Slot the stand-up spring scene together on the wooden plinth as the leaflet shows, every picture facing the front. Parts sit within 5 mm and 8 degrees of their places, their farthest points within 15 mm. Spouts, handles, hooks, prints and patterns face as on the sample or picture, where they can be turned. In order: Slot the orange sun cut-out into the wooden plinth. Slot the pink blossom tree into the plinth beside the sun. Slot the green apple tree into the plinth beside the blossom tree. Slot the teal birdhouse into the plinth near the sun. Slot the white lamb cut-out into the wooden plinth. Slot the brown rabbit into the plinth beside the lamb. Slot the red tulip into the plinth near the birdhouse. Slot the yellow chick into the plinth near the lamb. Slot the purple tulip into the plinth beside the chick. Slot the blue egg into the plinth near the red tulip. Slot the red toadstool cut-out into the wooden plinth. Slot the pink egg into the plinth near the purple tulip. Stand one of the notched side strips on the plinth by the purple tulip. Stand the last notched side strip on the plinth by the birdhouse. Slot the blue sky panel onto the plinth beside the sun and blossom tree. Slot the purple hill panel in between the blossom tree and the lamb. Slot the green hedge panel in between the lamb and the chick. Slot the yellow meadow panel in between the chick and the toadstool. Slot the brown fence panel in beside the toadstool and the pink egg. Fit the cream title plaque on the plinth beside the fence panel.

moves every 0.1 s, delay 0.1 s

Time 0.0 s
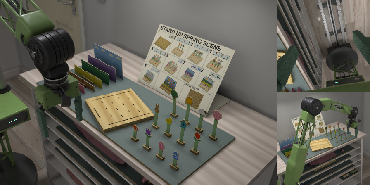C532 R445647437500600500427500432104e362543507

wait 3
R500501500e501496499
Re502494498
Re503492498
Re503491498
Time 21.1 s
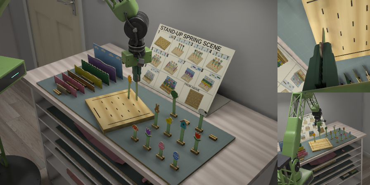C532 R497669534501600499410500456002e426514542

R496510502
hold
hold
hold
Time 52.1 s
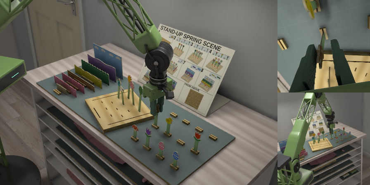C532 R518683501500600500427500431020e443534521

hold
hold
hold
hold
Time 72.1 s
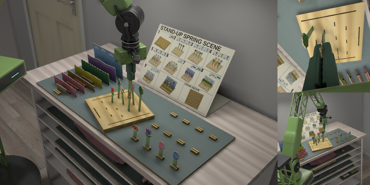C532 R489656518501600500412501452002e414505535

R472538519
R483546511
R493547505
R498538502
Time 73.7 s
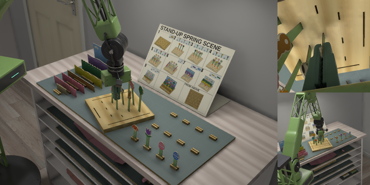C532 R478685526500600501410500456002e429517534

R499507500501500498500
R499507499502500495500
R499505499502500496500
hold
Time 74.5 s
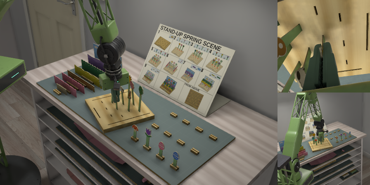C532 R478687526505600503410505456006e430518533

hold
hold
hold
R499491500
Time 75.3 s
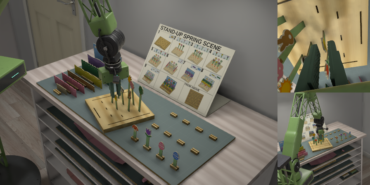C532 R478678525505600503410505456016e424513533

R515470471500497501514
R523481462499495501500
R525488458499492501500
R527494456499491501500
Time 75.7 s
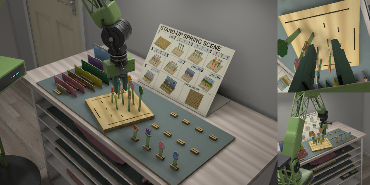C532 R486665509503600502414504449030e418510526

R527497455499492501500
R526499455499492501500
R527501456499491501500
R527504456498491500500
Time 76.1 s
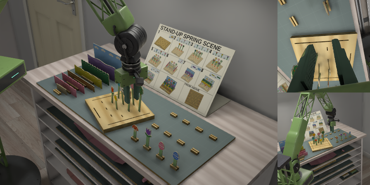C532 R497665490501600502421502438030e423517515

R526508457498492500500
R524514461499494500500
R521520466499497500500
R513521479499499500500
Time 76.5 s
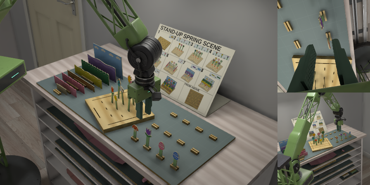C532 R506669474500600501427500432030e429524508

R506518491
R502509497
hold
hold
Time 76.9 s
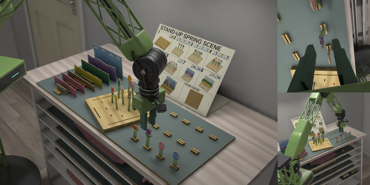C532 R509675470500600500427500431030e434531503

R499500501
hold
R500505500
R500512500
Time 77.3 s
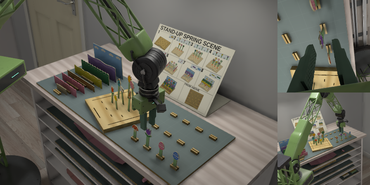C532 R509676470500600500427500431030e434531503

R500522500
R500528500
R500525500
R500517500
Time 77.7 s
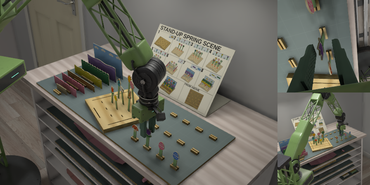C532 R509686470500600500427500431030e438537501

R500506500
R500502500
R500501500500499500470
R500500500
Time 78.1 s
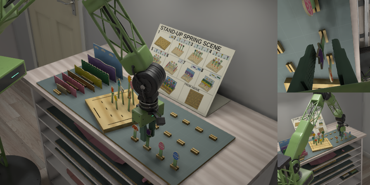C532 R509688470500600500427500431030e439538501

hold
hold
hold
hold
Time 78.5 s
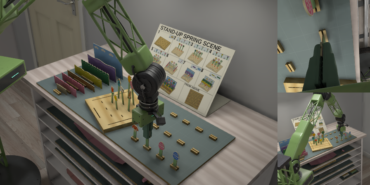C532 R509688470500600500428500431002e439538501

hold
hold
hold
hold
R500491500
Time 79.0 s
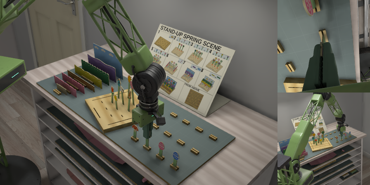C532 R509688470500600500428500431002e439538501

R500481501
R498468503
R496460507500501500500
R490459517500503500500
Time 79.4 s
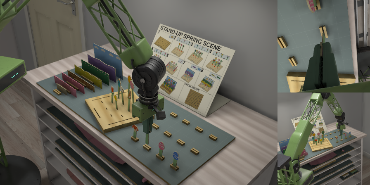C532 R509680470500600500428500431002e436533502

R484465526500505500500
R479479535500507501500
R476492541501509501500
R476504543501510500500
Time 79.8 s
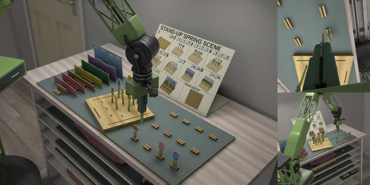C532 R501666483500600499422500438002e425519514

R475510542500510500500
R475515541500510500500
R477517540500510500500
R478520537500508500500
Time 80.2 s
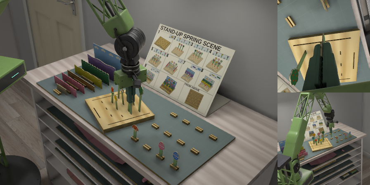C532 R491671502500600499413500450002e424515523

R481523532501505501500
R488521520
R495517509500501500500
R499509503
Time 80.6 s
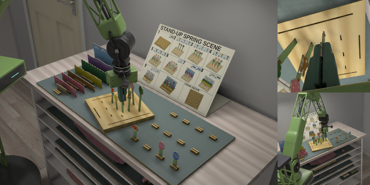C532 R485679513500600500410500456002e427516527

hold
hold
hold
R500503500
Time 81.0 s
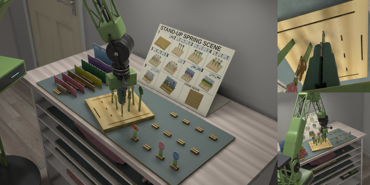C532 R484681514500600500410500456002e428518527

R499505500
R500506500
R500505500
R500505500
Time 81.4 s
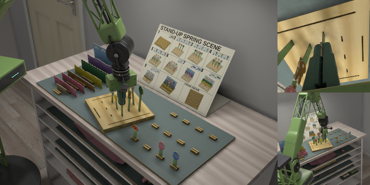C532 R484683514500600500410500456002e429519527

R500506500500500501500
R501507500499500503500
R502507500498500504500
R501504501498500503500
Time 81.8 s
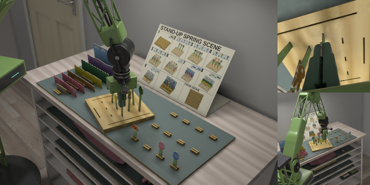C532 R484685513498600499410498456002e431521527

hold
R500501500
hold
R500501499500500500510
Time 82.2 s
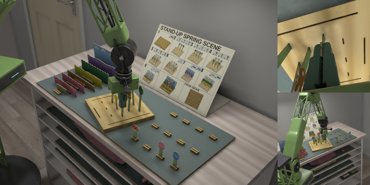C532 R485686514496600497410495456002e433522528

hold
hold
hold
hold
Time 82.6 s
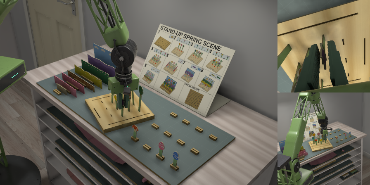C532 R485686514496600497410495456016e433522528

hold
R501489501
R501478501
R501467501
R503464499
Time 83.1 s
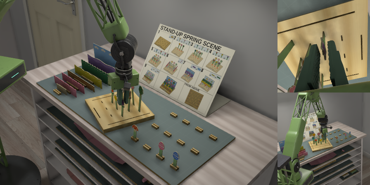C532 R485680514496600497410495456016e430519529

R509470490
R516481478500498500514
R525492465501496500500
R531497458501495499500
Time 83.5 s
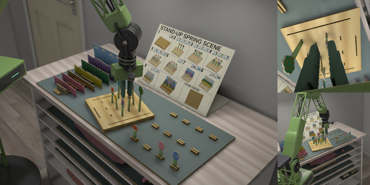C532 R492668505496600498412495454025e424515525

R533501453501494499500
R533503453500493499500
R533504454500492499500
R533505454500492499500
